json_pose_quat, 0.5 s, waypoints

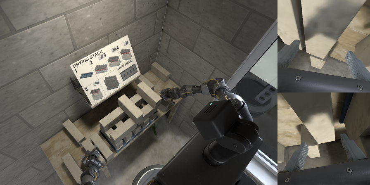R 565 -425 825, 62 10 -77, -16 99 0, 70. L 564 269 798, 63 -14 -76, -1 98 -18, 98. Base. Camera 124 297 2068, 38 -41 -83, -67 -74 5
{"right": {"position": [0.565, -0.425, 0.825], "rotation": [0.335, -0.077, 0.939, 0.027], "gripper": 0.070}, "left": {"position": [0.564, 0.269, 0.798], "rotation": [0.333, -0.035, 0.938, -0.086], "gripper": 0.098}, "base": [0.000, 0.000, 0.000]}

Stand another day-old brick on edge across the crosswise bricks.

{"left": {"position": [0.563, 0.270, 0.785], "rotation": [0.333, -0.036, 0.938, -0.086]}}
